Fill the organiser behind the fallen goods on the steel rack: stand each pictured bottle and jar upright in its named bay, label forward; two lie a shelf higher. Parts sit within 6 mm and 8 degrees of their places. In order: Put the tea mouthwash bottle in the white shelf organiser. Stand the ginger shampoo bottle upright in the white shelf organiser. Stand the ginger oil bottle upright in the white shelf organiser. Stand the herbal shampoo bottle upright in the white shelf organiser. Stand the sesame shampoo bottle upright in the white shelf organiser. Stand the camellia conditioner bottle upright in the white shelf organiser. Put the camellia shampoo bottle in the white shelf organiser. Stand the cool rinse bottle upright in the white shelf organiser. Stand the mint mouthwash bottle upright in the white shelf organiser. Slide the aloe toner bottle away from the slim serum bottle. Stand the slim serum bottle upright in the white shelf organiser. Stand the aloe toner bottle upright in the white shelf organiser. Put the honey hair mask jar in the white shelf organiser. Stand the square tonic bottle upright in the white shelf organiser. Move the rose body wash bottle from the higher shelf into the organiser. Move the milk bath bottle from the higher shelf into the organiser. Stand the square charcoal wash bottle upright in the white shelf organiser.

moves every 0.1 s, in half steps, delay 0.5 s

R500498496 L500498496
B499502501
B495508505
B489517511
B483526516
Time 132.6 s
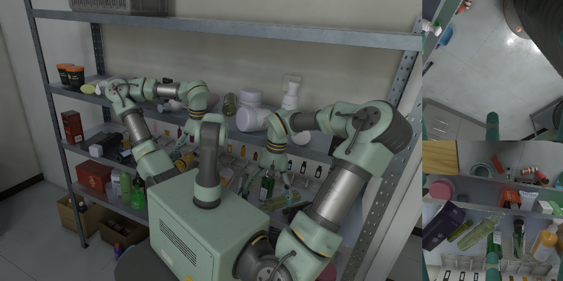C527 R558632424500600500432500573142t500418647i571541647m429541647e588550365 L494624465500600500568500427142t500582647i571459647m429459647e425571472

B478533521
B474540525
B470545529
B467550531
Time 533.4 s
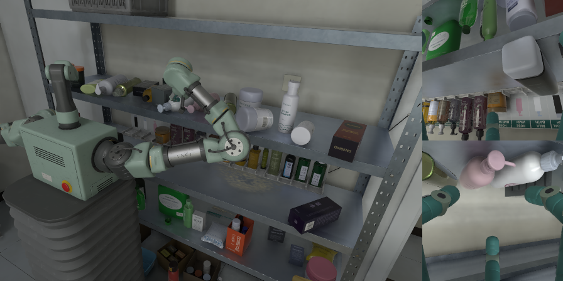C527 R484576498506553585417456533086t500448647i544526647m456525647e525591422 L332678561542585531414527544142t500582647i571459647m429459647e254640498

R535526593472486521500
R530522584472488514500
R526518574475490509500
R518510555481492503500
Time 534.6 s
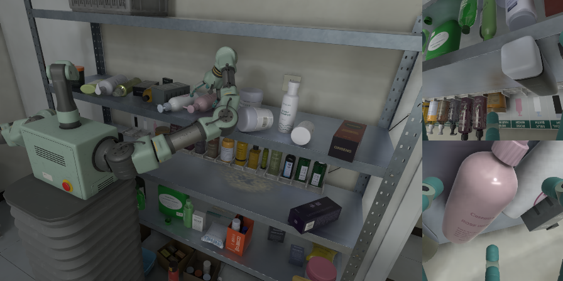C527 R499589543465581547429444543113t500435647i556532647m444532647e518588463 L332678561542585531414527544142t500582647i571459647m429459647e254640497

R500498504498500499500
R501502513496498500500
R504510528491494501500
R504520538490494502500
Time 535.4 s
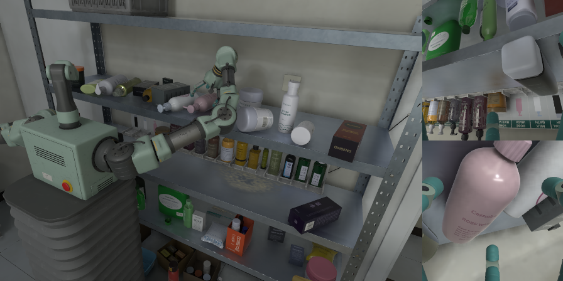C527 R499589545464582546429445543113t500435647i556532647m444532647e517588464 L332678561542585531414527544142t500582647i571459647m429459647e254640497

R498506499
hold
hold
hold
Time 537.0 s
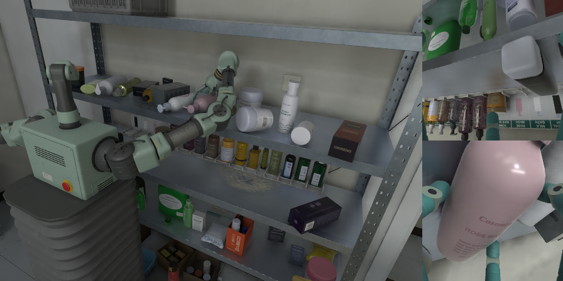C527 R500596552460583539429445543090t500443647i545527647m456526647e513589473 L332678561542585531414527544142t500582647i571459647m429459647e254640497

Rt500517498i510490500m493486500
Rt500514499i510493501m491490501
Rt500513500i510495501m491493501
Rt500511500i509497501m490495501
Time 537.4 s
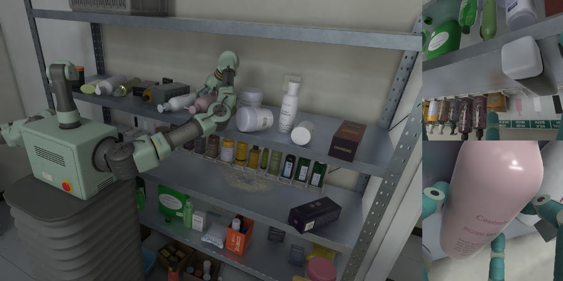C527 R500596552460583539429445543069t500445647i527523645m472525645e513589473 L332678561542585531414527544142t500582647i571459647m429459647e254640497

R500498496t500510500i507498500m490496501
R499496491t500509500m492496501
R499494487t500508500i505498500m494496501
R499494482t500510500i502495500m496494500
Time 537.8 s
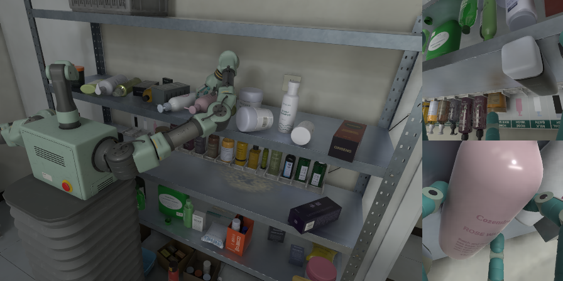C527 R500596552460583539429445543075t500443646i533524646m470525645e513589473 L332678561542585531414527544142t500582647i571459647m429459647e254640497

R498494478t500516499i499491499m500490499
R500494474t500520498i494487498m505487498
R499494471i493486498m507486498
R498496473t500518499i495487499m505487499
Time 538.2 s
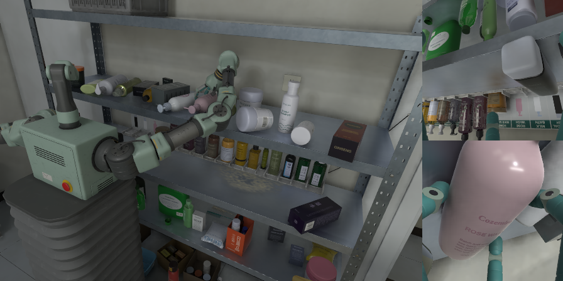C527 R500596551460583539428445543082t500444646i538526646m463526646e513589473 L332678561542585531414527544142t500582647i571459647m429459647e254640498

R499498476t500517499i498489499m502489499
R500500480t500515499i500491499m500491499
R500498485t500514499i500492499m500492499
R500500489498500499500m500493500
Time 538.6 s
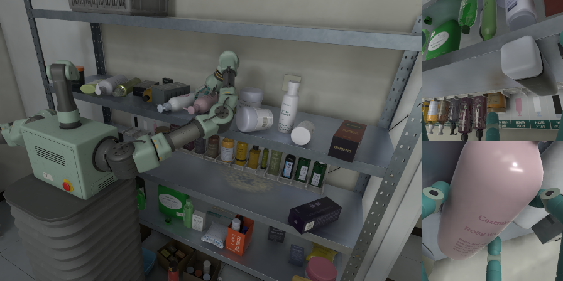C527 R500595548460583539429445543081t500444646i538525646m463524646e515589469 L332678561542585531414527544142t500582647i571459647m429459647e254640497

Rm500492500
Ri499491500m501491500
Rt500515499i499490499
hold
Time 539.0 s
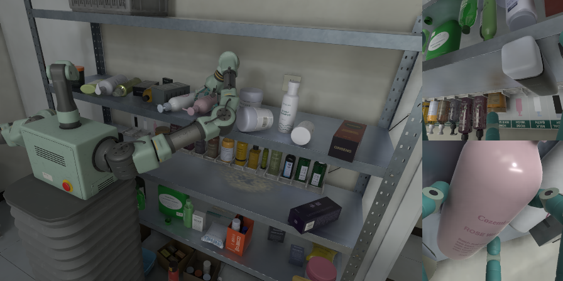C527 R499595545460583539429445543082t500443646i538525646m462524646e517590467 L332678561542585531414527544142t500582647i571459647m429459647e254640497

hold
R501496498500500500500
hold
hold
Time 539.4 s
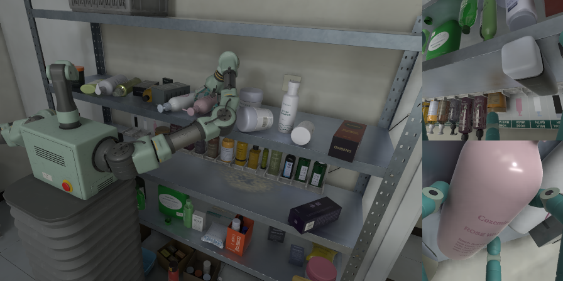C527 R499595544460583539428445543082t500443646i538525646m462524646e517590466 L332678561542585531414527545142t500582647i571459647m429459647e254640497

hold
hold
R500496496
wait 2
R499498497t500511500i498495500m501496500
Rt500503500i500498500m500498500
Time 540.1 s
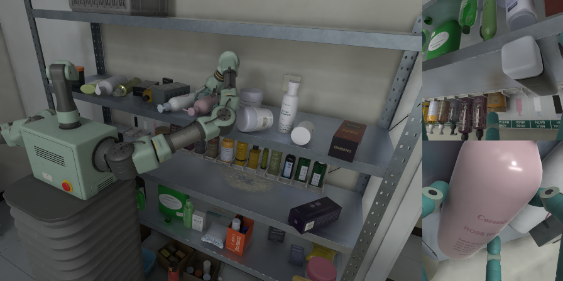C527 R500595544460583539428445543082t500443646i539524646m463524646e517590466 L332678561542585531414527544142t500582647i571459647m429459647e254640497

Rt500499500i501500500m499500500
Rt500498500i502501500m497500500
Rt500497500i503501500m496501500
Rt500497500i505502500m494502500
Rt500489500i515508500m481510500
Rt500486500i516509500m482509500
Rt500493500
Rt500502500
Rt500506500i503500500m498500500
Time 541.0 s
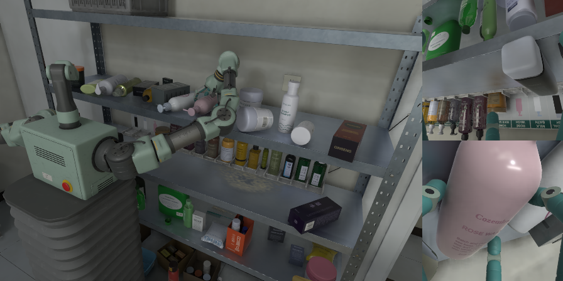C527 R500595544460583539428445543087t500439646i540525646m461525646e517590466 L332678561542585531414527544142t500582647i571459647m429459647e254640497

hold
Rt500502500
hold
hold
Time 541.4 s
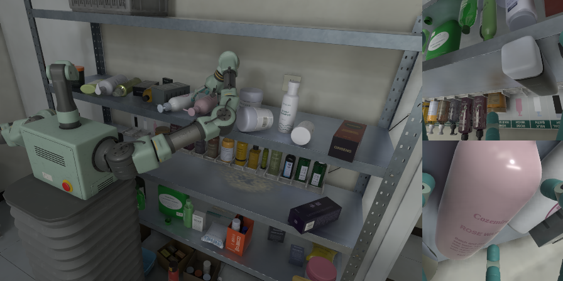C527 R499595545460583539428445544120t500426646i556533647m444533647e517590467 L332678561542585531414527544142t500582647i571459647m429459647e254640497

R499500497501500498500
R499504497500500496500
R500506500498500490500
R499506502497502486500
R497504503495502481500
R497506503494502478500
R496506500493500475500
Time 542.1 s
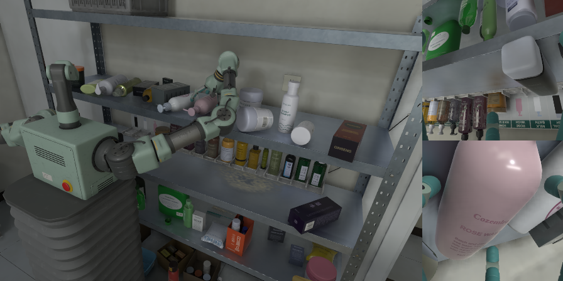C527 R499596545461584539428446543119t500432646i559533647m442534647e517590466 L332678561542585531414527544142t500582647i571459647m429459647e254640497

R496506500493500475500
R496504498491500475500
R495504496491500475500
R496504494489500474500
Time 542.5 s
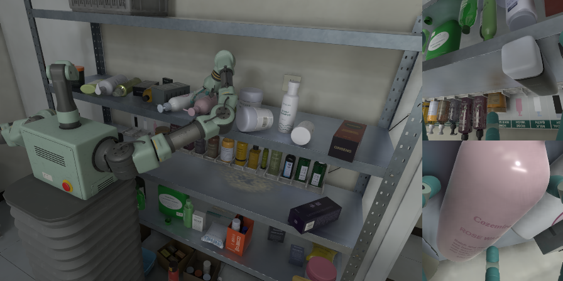C527 R500597545469588537424454545119t500432646i559533647m442534647e516589467 L332678561542585531414527544142t500582647i571459647m429459647e254640497

R496504494489500474500
R496504494489500474500
R496502494490500476500
R497504492490500478500
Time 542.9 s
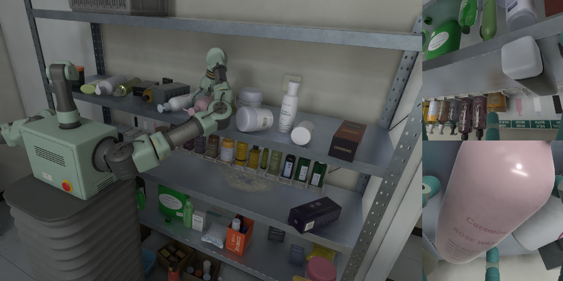C527 R499599546483593532418469547119t500432646i559533647m442534647e514585469 L332678561542585531414527544142t500582647i571459647m429459647e254640497

R497502492491498479500
R499502493494498484500e487482505
R500500494496500490500
hold
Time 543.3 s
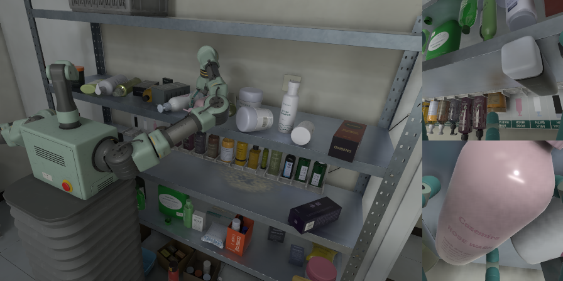C527 R499600545500597525414488549119t500432646i559533647m442534647e510580472 L332678561542585531414527544142t500582647i571459647m429459647e254640497

hold
hold
hold
hold
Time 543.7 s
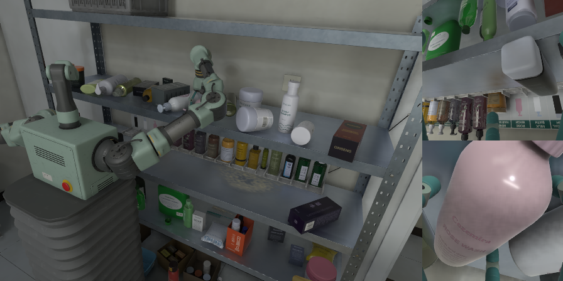C527 R498601545510597521413498549119t500433646i559533647m442534647e509578472 L332678561543585531414527544142t500582647i571459647m429459647e254640497

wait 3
Rt500508500i493496500m507496500
Rt500512500i490494500m510494500
Ri490494500m510494500
Rt500507500i490494500m510494500
Rt500504500i490494500m505497500
Rt500493500i499500500m501500500
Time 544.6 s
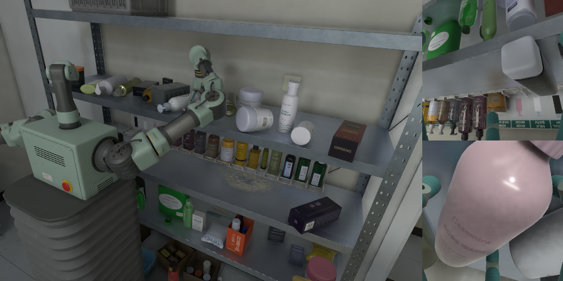C527 R499601544511597520413500549118t500433646i558533647m442533647e508577472 L332678561542585531414527544142t500582647i571459647m429459647e254640497

Rt500507501i485492499m515491499
Rt500522498i471483493m531481493
Rt500534495i459476484m542475485
Rt500534494i469479487m533477487
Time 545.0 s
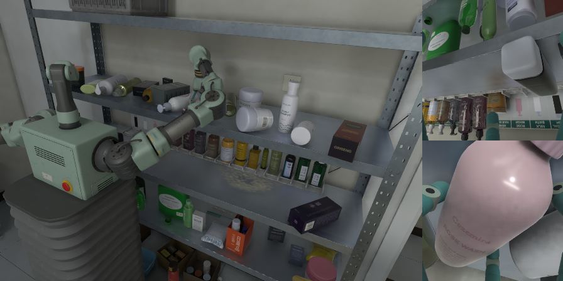C527 R499601544511597520413500549094t500444646i547527647m452528647e508577472 L332678561542585531414527544142t500582647i571459647m429459647e254640497

Rt500544488i473477486m530472484
Ri480477488m523471486
Rt500540490i480476488m522470486
Ri481475488m521469486
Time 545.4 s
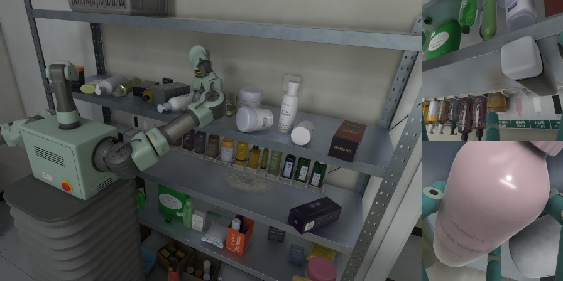C527 R499601544511597520413500549077t500443647i533522645m465525646e508577472 L332678561543585531414527544142t500582647i571459647m429459647e254640497

Rm520468486
Ri482474488
Ri483475489m519468486
Ri485475489
R502492494m518467487
Ri486474490m517467487
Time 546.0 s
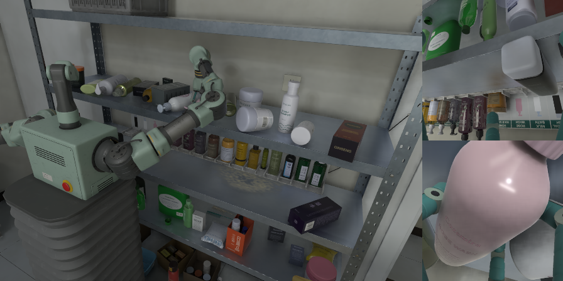C527 R499601544511597520413500549066t500445646i524520644m473524644e508577472 L332678561542585531414527544142t500582647i571459647m429459647e254640497

hold
Ri488474491m516467487
hold
Ri489474490m515466487
hold
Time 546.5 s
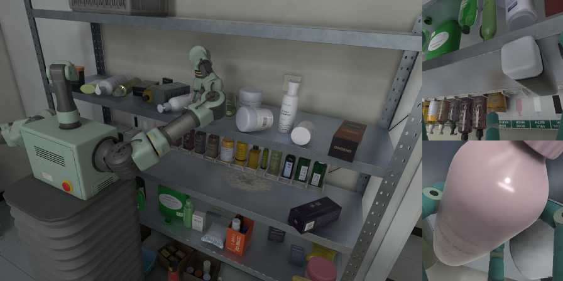C527 R499601544511597520413500549066t500444646i524519644m473523644e508577472 L332678561542585531414527544142t500582647i571459647m429459647e254640497

R498490495i490474490m514467487
R498488495
R498484490502500501500i491473490m513468488
R496482488503502503500
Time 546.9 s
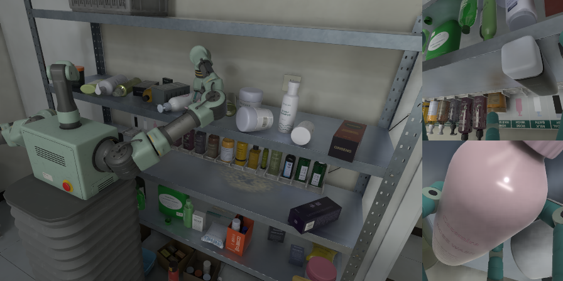C527 R499601544511597520413500549066t500443646i525518645m472522645e508577472 L332678561542585531414527544142t500582647i571459647m429459647e254640497

R496480483507502505500
R493476480506504507500
R495480481507504505500
R495484485505502504500
hold
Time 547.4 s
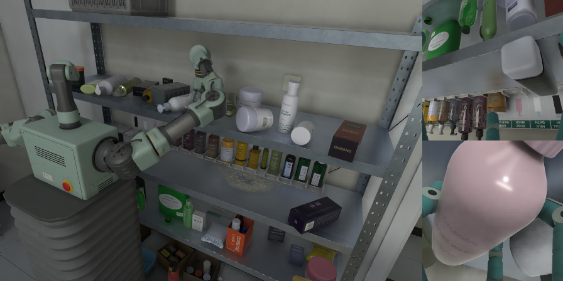C527 R499600544511597521413499549066t500443646i525518645m472521645e508576472 L332678561542585531414527544142t500582647i571459647m429459647e254640497

hold
hold
hold
hold
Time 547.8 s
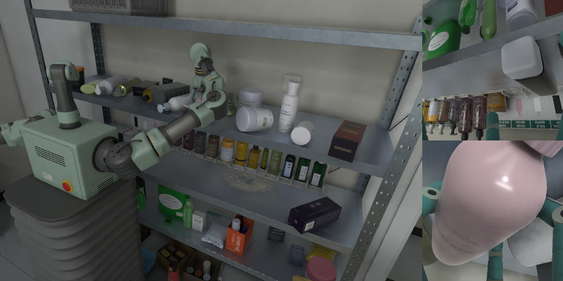C527 R498597542507597524414494551066t500442646i525517645m472521645e509575469 L332678561542585531414527544142t500582647i571459647m429459647e254640497

hold
R499496493
hold
hold
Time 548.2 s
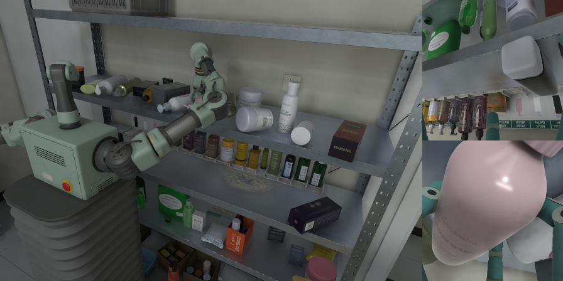C527 R497597541506597525414493551066t500442646i525517645m472521645e510575468 L332678561542585531414527544142t500582647i571459647m429459647e254640497

hold
R496492490504504502500i492473490
R491490481508508506500
R480486464516516513500
R472484447523524518500
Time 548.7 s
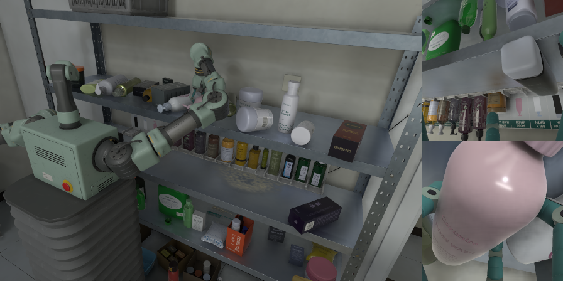C527 R497597541507597525414493551066t500442646i525517645m472521645e510576468 L332678561542585531414527544142t500582647i571459647m429459647e254640497

R461480432527528524500
R453478422526532526500
R446478412523534529500
R439478407520536530500
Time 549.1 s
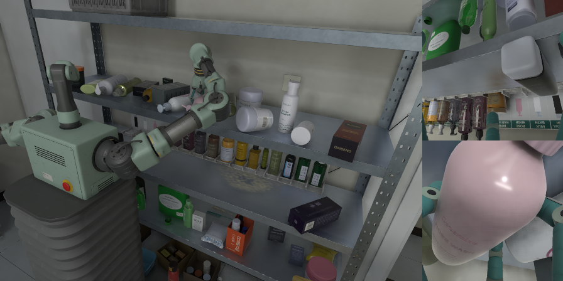C527 R496597540505596528416489553066t500442646i526517645m473521645e511576466 L332678561542585531414527544142t500582647i571459647m429459647e254640497

R432480404517536533500
R428484403514536534500
R426492402510536534500
R428500403507536535500
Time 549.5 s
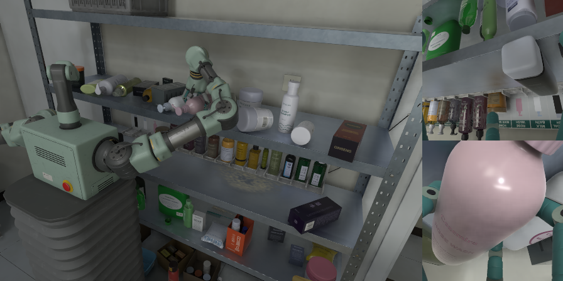C527 R489594529498590543430468564066t500442646i526516645m473521645e517578453 L332678561542585531414527545142t500582647i571459647m429459647e254640497

R430510408505536535500
R437518417503534534500
R452518439500526526500
R469512459499516519500
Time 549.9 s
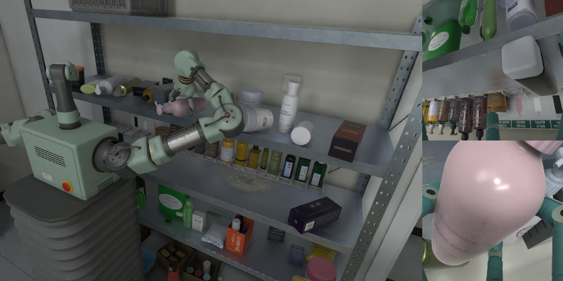C527 R476592513492584554454449572066t500441646i526516645m473520645e521578437 L332678561542585531414527544142t500582647i571459647m429459647e254640497

R484504480
R495500491
hold
hold
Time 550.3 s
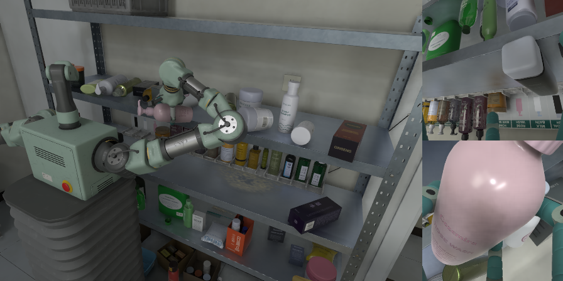C527 R464594497487579560483439577066t500441646i526516645m473520645e521578424 L332678561542585531414527545142t500582647i571459647m429459647e254640498

R500494496500500500500
hold
B497506500
B493516500
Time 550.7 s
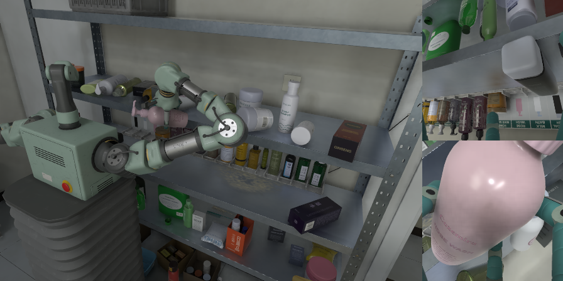C527 R461596494485578560490438578066t500441646i526516645m473520645e521579421 L332678561542585531414527544142t500582647i571459647m429459647e254640498

B488527500
B484537500
B480547501
B477553501
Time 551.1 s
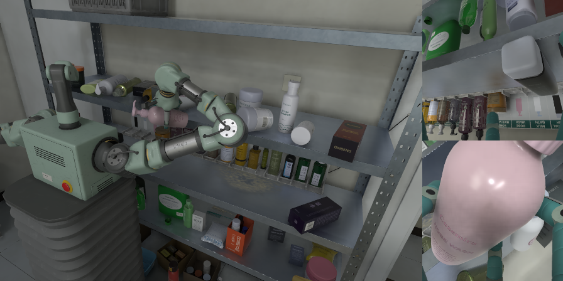C527 R461596494485578560490438578066t500441646i526516645m473520645e520579421 L332677561542585531414526544142t500582647i571459647m429459647e253640498

B475557500
B474558500
B474558500
B476555501
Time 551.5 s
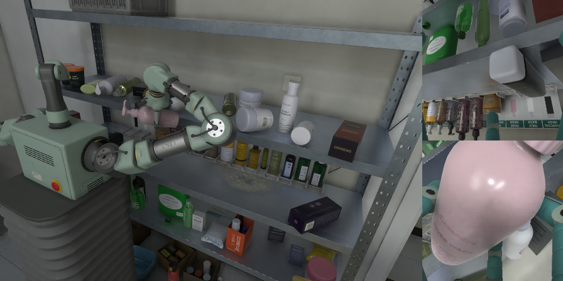C527 R448596494485578560490438578066t500441646i526516645m473520645e509579421 L319677561542585531414526545142t500582647i571459647m429459647e243640497

B479549501
B482542500
B485534500
B489523500
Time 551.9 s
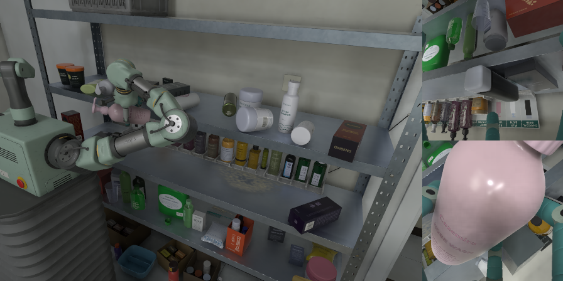C527 R419596496485578560490438578066t500441646i526516645m473520645e483579422 L290678563543585531414527544142t500582647i571459647m429459647e216640499

B495511500
hold
hold
hold
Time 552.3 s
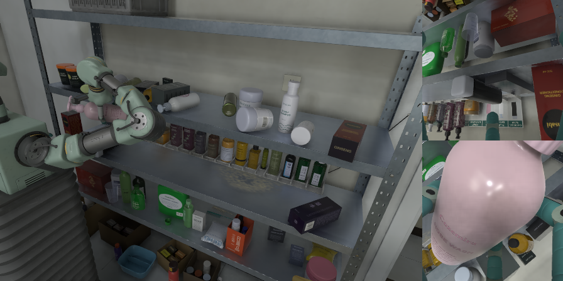C527 R396596498485578560490438578066t500441646i526516645m473520645e460580424 L267678564543585531414527544142t500582647i571459647m429459647e193640501

hold
hold
hold
hold
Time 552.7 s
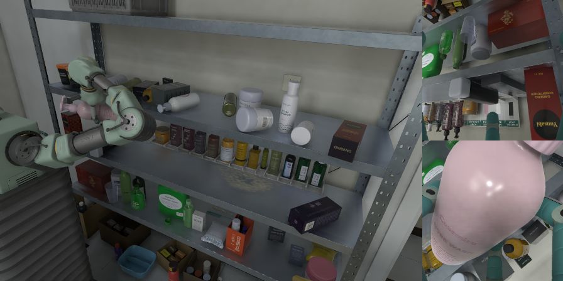C527 R393596497485578560490438578066t500441646i526516645m473520645e453580423 L263677564542585531414527544142t500582647i571459647m429459647e186639501

hold
R506496496
hold
hold
